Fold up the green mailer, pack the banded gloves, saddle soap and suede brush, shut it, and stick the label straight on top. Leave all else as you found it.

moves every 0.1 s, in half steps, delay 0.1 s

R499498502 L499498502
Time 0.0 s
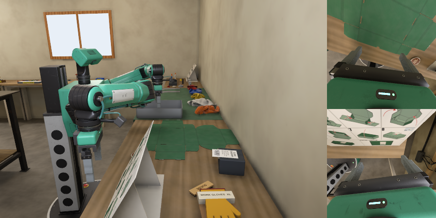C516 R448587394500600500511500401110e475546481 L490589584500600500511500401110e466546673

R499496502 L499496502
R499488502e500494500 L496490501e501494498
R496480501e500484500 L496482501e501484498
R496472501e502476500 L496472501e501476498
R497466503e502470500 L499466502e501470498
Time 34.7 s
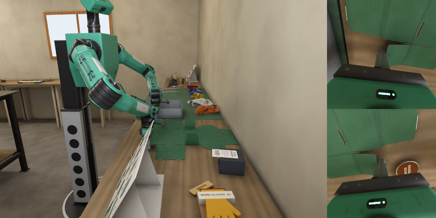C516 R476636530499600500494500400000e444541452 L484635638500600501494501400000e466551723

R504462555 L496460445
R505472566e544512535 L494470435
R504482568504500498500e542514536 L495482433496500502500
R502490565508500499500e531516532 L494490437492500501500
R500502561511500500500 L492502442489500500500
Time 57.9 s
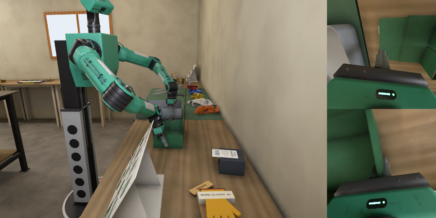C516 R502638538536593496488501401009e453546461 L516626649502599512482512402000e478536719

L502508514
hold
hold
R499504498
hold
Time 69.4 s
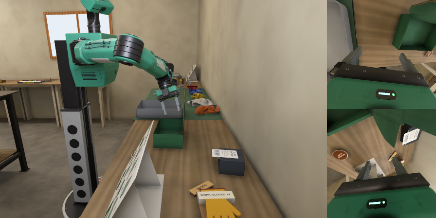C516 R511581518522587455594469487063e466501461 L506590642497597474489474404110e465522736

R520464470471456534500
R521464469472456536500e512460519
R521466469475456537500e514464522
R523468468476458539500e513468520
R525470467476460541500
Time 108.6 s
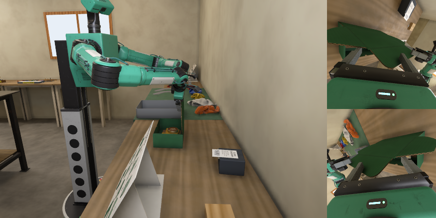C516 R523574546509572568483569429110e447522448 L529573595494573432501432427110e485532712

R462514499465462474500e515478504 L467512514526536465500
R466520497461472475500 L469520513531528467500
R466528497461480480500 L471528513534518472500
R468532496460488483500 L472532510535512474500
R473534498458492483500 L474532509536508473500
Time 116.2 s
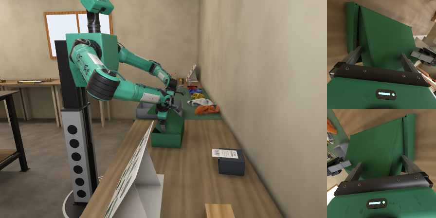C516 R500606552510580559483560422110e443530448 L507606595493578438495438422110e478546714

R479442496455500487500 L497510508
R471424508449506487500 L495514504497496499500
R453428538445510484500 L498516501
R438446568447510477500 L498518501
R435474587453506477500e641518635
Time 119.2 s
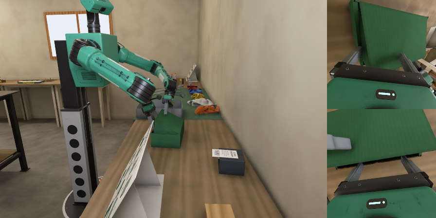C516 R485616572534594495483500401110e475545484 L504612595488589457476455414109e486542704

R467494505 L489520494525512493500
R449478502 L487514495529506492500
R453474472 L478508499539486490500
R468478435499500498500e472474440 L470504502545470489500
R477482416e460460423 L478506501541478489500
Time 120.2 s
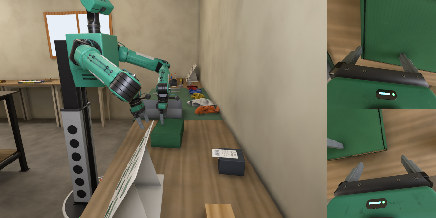C516 R471609545536593494483500401110e454533456 L499619595502600509483510402110e497539678

R489490455
R496496486
hold
hold
R545500474489478500460e501464493 L501470513
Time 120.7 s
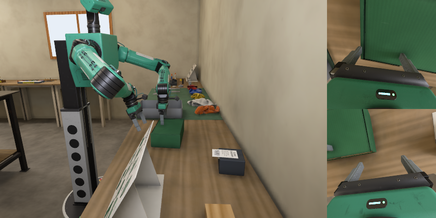C516 R469607537536593494483500401110e447530451 L499619595502600509483509402110e497539678

R592502445478456501460e497436482 L503436527
R609500435474448500460e495436483 L511430556494500501500
R606500437475448502467e497446488 L517446589482500503500
R605498440475448502500e502454495 L520456607476500506500
R605500440474448500500e510462502 L521462609476500504500
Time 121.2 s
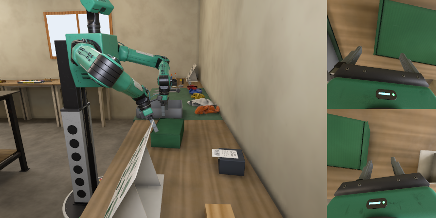C516 R494608521539592492524481405045e447515447 L502605609500600501483501402110e491529703

R607502434474448500500e516464506 L520466607476500504500
R607502434474448500500e517478508 L520468596478500505500
R607500434475448502500e517488510 L513480560486500504500
R605502435475448502500 L502492521
R607502434474448500500e527496517
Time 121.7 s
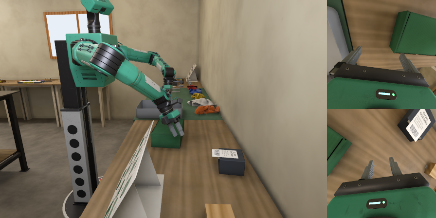C516 R521609506542590490562464430045e449510448 L507598632497598483483482403110e477524725

R606504432474446500500e528504519
R605500435475446502500e534504524
R596498441477452501500e535512526
R557498466485470500500
R518498490
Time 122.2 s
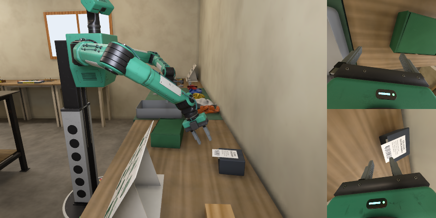C516 R552610487545589491586454480045e458510454 L507598632497598483483483403110e476524726

R498498501
R494500502499500498500
hold
hold
R513526499
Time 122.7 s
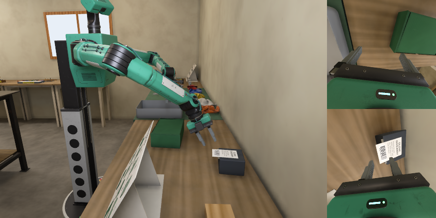C516 R553610486546588491586453482045e458510454 L507598632497598483483483403110e477524726

R528552494
R534562494
R533554495
R526532495
R520506496
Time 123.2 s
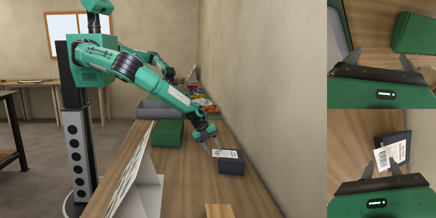C516 R560622485546588491587453482045e465518461 L507598632497598483483483403110e477524726

R512488497
R504480498e507490506
R507476497e507486506
R508478499
R513480499
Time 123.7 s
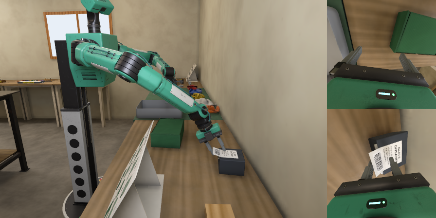C516 R564621484546588491586453482045e467517463 L507597632497598483483483403110e477524725

R514484498
R510490498
hold
hold
R500502500500498500477
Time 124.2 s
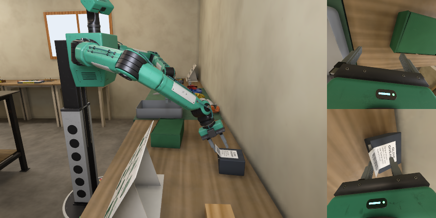C516 R567617484546588491586453482045e467516463 L507598632497598483483483403110e477524725

hold
hold
hold
R498500501
R496500502500500500478
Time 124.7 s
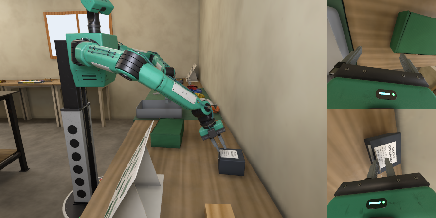C516 R567617484546588491587453483022e468516463 L507598632497598483483483403110e477524725

hold
hold
hold
R498494501
R496484502
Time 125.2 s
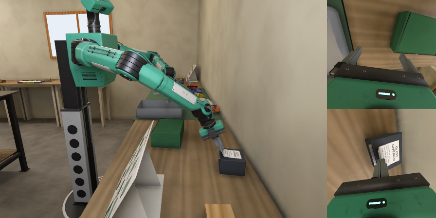C516 R567618484546589491587453483000e468516463 L507598632497598483483483403110e477524725

R496466502
R496442502
R497424499
R498420501e493460490
R496422502
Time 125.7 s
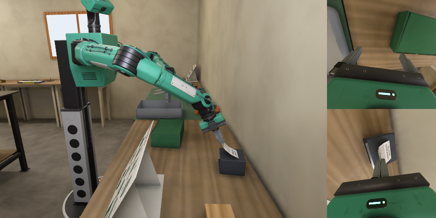C516 R567606484546588491587453483000e465511460 L507598632497598483483483403110e477524726

R497422503
R498440501
R497470499
R498492501
hold
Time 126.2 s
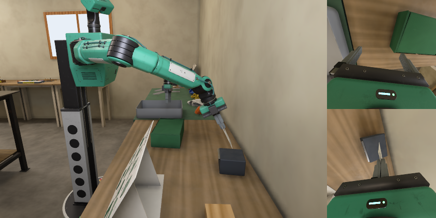C516 R567590484546588491587453483000e462503457 L507598632497598483483483403110e477524725

hold
R466498543498500496500
R437496586498500490500e491486493
R425496600497500488500e491492493
R425496600498500490500e500504500
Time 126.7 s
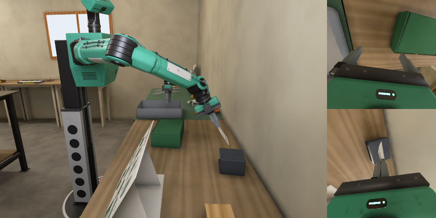C516 R561590492549587490585450484000e460501456 L507598631497598483483483403110e477524726

R427498599499500492500
R429500598499498492500
R427502599498498490500
R427500599500498489500e527520523
R427504599501500491500e538520532
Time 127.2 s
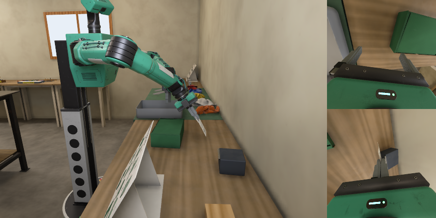C516 R541590519557582489580442485000e461504456 L507598632497598483483483403110e477524726

R427504599499500492500e544526542
R426506597498498490500e549534553
R429508598498498490500e555536561
R426514597499500492500e559544577
R428514596499500492500e557548582
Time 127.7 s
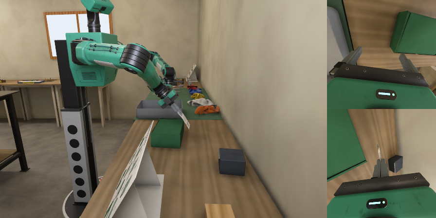C516 R521592546564576489575435487000e473511468 L507598632497598483483483403110e477524725

R432522590498498490500e551554589
R439532581498498490500
R459538551
R480540519
R492530501
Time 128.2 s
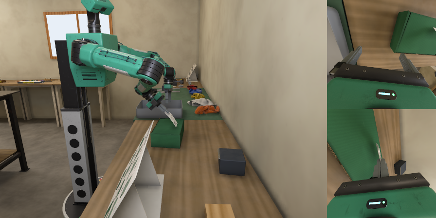C516 R504599569570571488570429488000e485526490 L507598632497598483483482403110e477524725

R492522497
R485520500
R479526502e500518509
R477530503e499520513
R477534503e497526512
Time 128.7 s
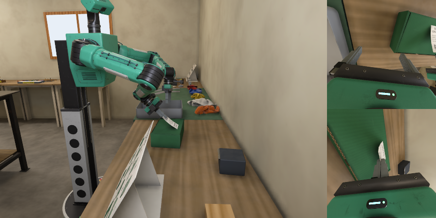C516 R501607569570571488570429488000e484532493 L507598632497598483483483403110e477524725

R479534502e496526511
R483530501
R491516499
R496504500500500500516
hold
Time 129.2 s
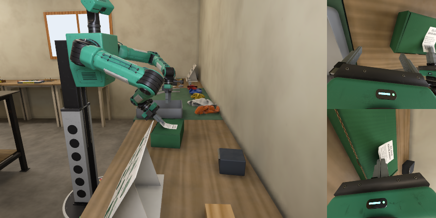C516 R497615570570571488570429488000e483538495 L507598632497598483483483403110e477524725

hold
hold
R496498500
R475490502
R455482506
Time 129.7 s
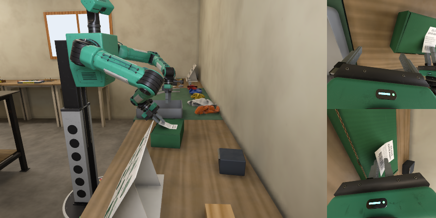C516 R496615570570571488570429488016e483539496 L507598632497598483483483403110e477524725

R457472507
R469468505e505494507
R485478500e506490504
hold
hold
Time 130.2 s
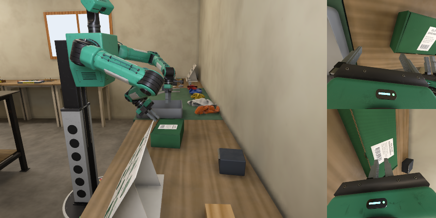C516 R488609571570571488570429488016e484539497 L507598632497598483483483403110e477524725

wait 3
R497498499
hold
hold
R527508493504500529503
R554516488509500557500
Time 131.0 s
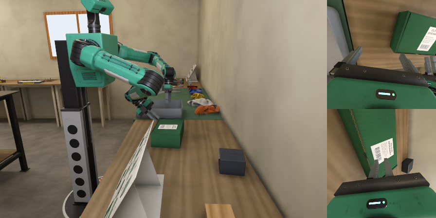C516 R489609571567573488572432488016e484539497 L507598632497598483483483403110e477524725

R565516485511500567500
R566516487512500569500
R564514487514502568500
R559514490514502562500
R539520494510500539500e507498512
